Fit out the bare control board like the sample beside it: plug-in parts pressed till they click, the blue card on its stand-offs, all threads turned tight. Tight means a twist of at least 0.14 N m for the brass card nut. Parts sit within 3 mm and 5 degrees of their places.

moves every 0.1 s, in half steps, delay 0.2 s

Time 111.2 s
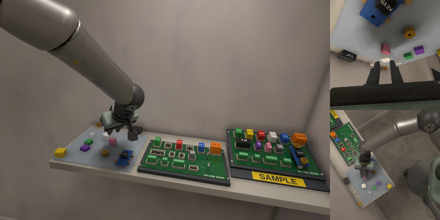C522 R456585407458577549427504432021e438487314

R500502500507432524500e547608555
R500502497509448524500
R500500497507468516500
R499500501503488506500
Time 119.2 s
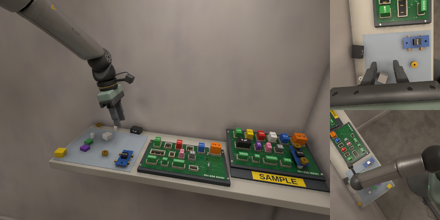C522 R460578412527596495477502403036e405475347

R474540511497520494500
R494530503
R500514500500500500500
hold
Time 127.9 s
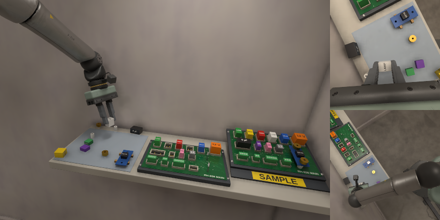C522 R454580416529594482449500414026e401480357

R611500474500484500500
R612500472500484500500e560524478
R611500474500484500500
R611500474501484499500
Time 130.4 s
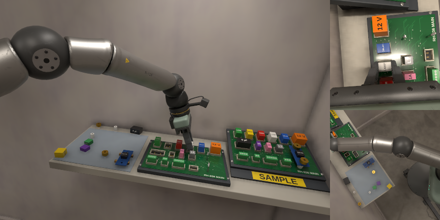C522 R528592398534594494483500401026e441511347

hold
R500522500500500503500
R500502500499500501500
R500498500
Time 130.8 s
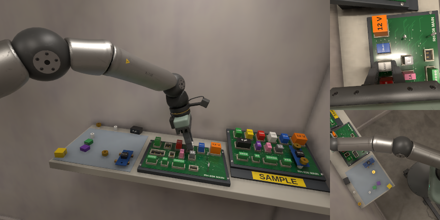C522 R528592398534594494483500401026e441512347

hold
R500496500
hold
R500496500500500500510
R500496500500500500507
hold
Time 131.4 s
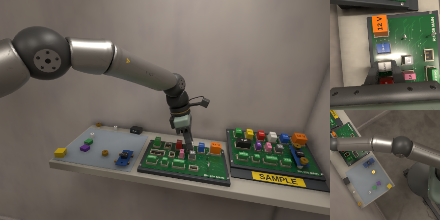C522 R528592398533594494483500401026e441511347

R499504501
R499500501
R499478501
R494458503504504499500
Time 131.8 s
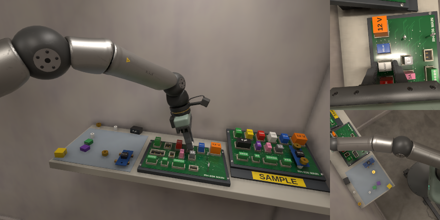C522 R528591398534594494483500401033e441511347

R476456515523518500500e488450476
R456464529541534502500e479432464
R441478537554546504500e470426463
R431492544561550508519
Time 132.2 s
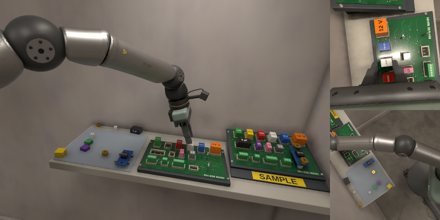C522 R526584400533594499477507403033e439505345

R431498544563552514500
R431498544563550519500
R430500546562548524500
R431498544562546526500
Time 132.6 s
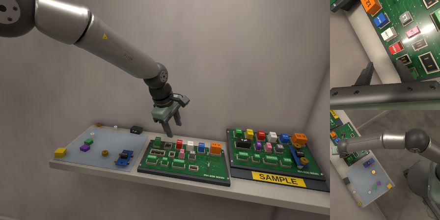C522 R512581409533590528443543430052e432490337

R430498546563544531500
R430500546563540536500
R433502546562536541500
R433500546560534542500
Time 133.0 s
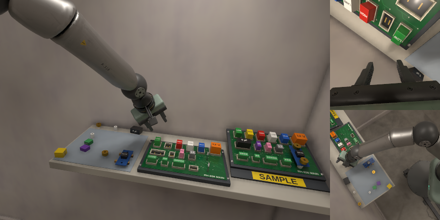C522 R496581419532576557416550481052e431484328

R433500546562530543500e592604414
R438504543559524543500e590634424
R461514529541514530500
R481522515520506514500
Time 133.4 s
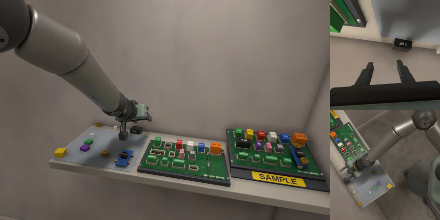C522 R480582429530554579405519523052e447498310

R493518507
R499508501503498500500
hold
hold
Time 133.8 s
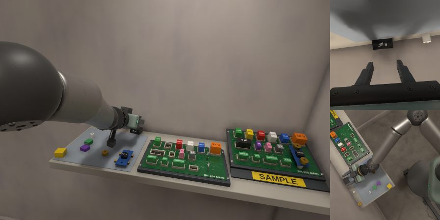C522 R474585433529542586405500532052e456516304

R500516500490502504500
R501528499482502507500
R500534500487500504500
R501538499
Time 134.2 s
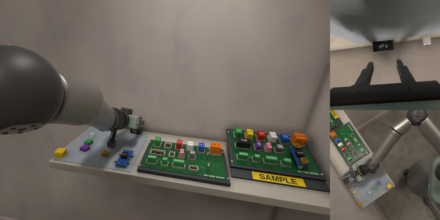C522 R475587433528544585405499532052e456515305

R501536499
R499526501
R500514500
hold
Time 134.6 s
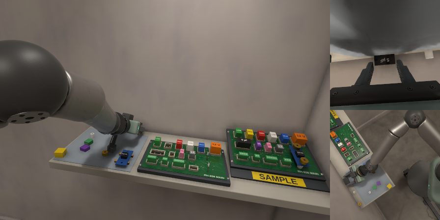C522 R475594433528549582405499532052e456516309

hold
R500500500500500500460
R500500500500500500460
R500500500500500500490
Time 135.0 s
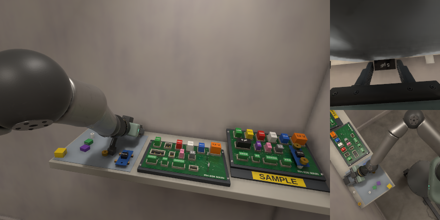C522 R475596433528549582405499532052e457518309

R500500500500500500490
R500500500500500500490
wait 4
R500480497496500499500
R499460493490498496500
R496462484473492487500
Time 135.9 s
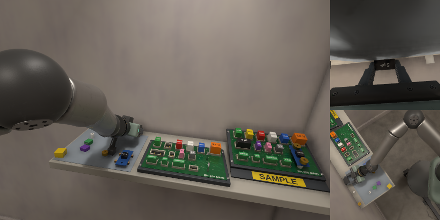C522 R475596433528549582405499532042e457518309

R498474475458486477500
R499480473454486475500
R500488472455486479500
R500496475458486482500
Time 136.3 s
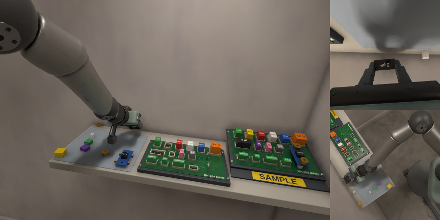C522 R474589429529564571404518523042e444496318

R500496475458484482500
R500496475456480484500
R499496473454480484500e410484576
R499500470451478484500e425496567
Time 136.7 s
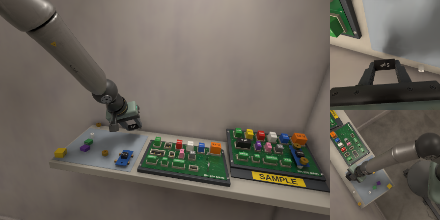C522 R474587423531580552406535502042e419479338

R501502463441472485500
R499502459431466486500
R499500456427462490500
R501502455427460496500
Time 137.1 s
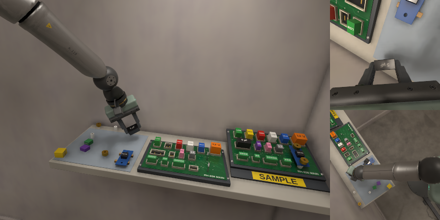C522 R474587416533592523414539468042e402478353

R499506456428462500500
R498512460435466502500
R499522473456478504500
R500528486477490502500
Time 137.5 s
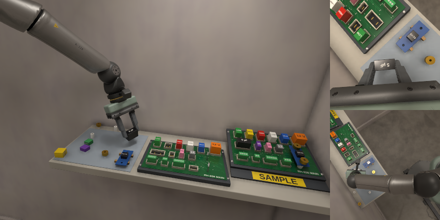C522 R473587407534592483430513429042e396484364

R500518494
hold
R500500500
hold
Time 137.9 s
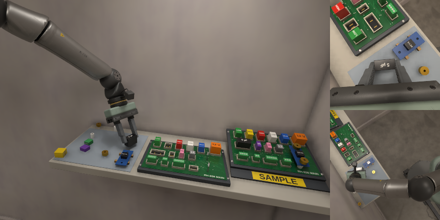C522 R473591404535589471436500423042e396490369

R500504500
R500516500501500504500
R500524500503500506500
R501516501
hold
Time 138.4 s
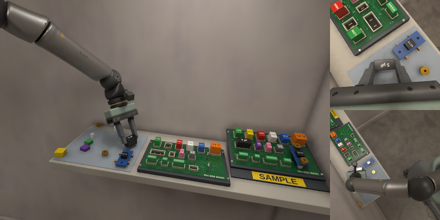C522 R473593404534590471436500423042e397491369

R500502500
hold
R500502500500500500510
hold
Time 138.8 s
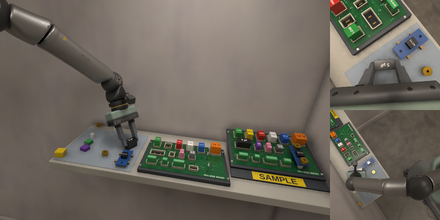C522 R473595404533590472436500423042e398492370

hold
hold
R500496500501500501500
R500480500504500504500
R501464499510500510500
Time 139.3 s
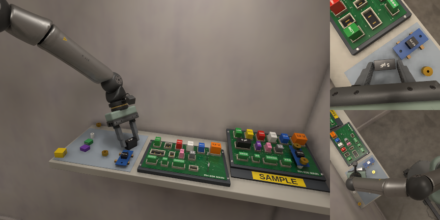C522 R473595404533590472436500423052e398492370

R501464499522500526500
R500474500530500540500
R501486499532500542500
R500496500528500534500
